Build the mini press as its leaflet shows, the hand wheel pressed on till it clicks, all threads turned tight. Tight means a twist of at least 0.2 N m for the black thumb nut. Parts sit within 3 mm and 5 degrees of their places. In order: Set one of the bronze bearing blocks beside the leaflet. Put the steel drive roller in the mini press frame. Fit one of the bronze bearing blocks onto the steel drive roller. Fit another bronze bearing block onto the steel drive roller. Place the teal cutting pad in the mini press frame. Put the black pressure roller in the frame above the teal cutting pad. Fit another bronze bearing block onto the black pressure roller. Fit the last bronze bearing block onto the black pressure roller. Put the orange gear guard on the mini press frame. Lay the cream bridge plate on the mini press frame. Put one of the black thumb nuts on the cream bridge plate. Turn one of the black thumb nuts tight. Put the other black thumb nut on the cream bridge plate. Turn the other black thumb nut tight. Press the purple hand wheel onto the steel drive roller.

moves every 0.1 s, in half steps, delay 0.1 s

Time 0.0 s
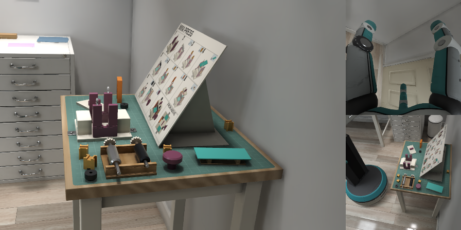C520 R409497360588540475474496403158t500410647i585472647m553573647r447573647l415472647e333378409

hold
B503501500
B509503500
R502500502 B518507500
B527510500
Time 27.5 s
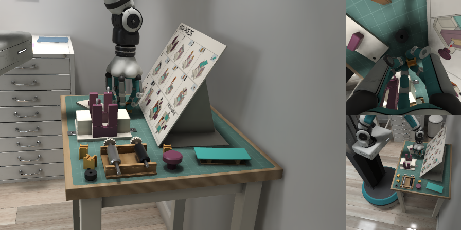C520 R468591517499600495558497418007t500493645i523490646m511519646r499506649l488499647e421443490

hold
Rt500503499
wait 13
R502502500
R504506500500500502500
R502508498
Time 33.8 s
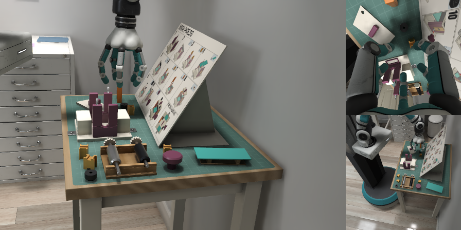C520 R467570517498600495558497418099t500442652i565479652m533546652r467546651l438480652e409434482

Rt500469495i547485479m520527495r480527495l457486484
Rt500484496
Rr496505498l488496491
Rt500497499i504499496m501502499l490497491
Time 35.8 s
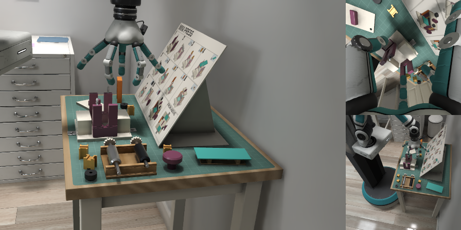C520 R471562491500600497515498401088t500442647i611464631m529540647r471540647l388464629e401429469

R502494446500526498500t500509500m493490500r507490500
R502496446500526498500t500510500m493490500r507490500
R502498446500526498500t500511500m493490500r507490500
R502498444500526498500t500511500m493491500r504494500
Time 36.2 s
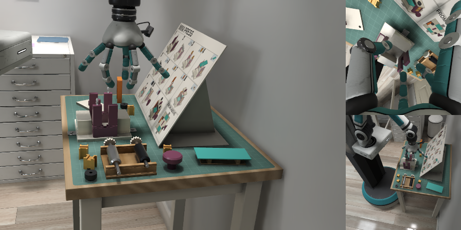C520 R473561480501600498495498400062t500454647i611464631m521529647r479528647l388464629e400429466

R502498444500526498500t500511500m496495500r503495500
R502500446500526498500t500511500m497496500r503497500
R502502446500526498500t500511500
R502502444500528496500t500502499i501499499m498497499r503497499l500500501
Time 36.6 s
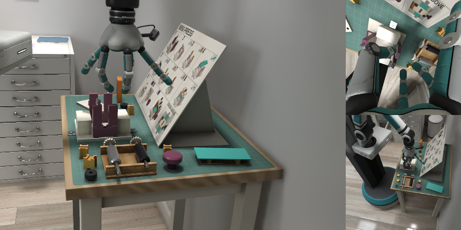C520 R474562468501600499475499403044t500467647i611464631m517523647r483524647l388464629e399428463

R502504444502528496500t500505498i499500501m497495498r504495498l501500502
R500504446502528498500t500503500i502499498m500500499r500499500l500500501
R500506446500528498500t500504499i501500499m500499499r500499499l501500501
R502508448500528498500t500505499i499500501m498498499r501498499l502501502
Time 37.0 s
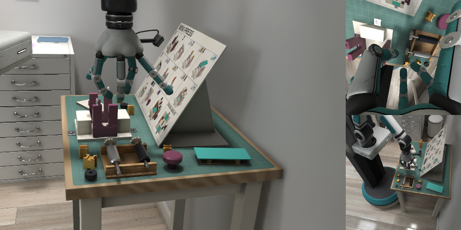C520 R474563456503600500455501411037t500472646i612464630m515521646r485521646l387464630e400429460

R500512448502530498500t500500501i501500499m501502501r499502501l500500499
R500514448502532498500t500499501
R500516448502532498500
R500518452502532498500i502499498r499501500l498499498
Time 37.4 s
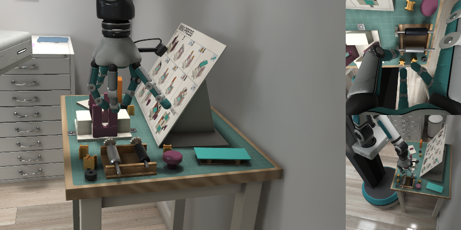C520 R475566445504600501435504424039t500472646i611464631m516522646r484522647l391465633e403430456

R497522458502532498500l498499498
R497526462502530498500
R495530470502528500500i501500499l496499496
R495532480502528500500
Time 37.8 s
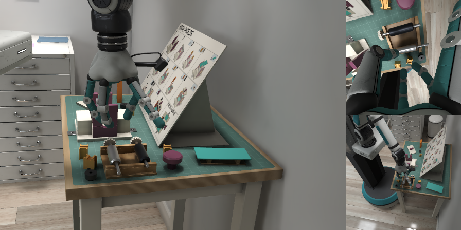C520 R475572437505600502420506441040t500472646i613463629m516522647r484522646l391465633e408432453

R494530490502524498500
R494528498500518498500l498499498
R494526504500514500500
R496524506500510500500
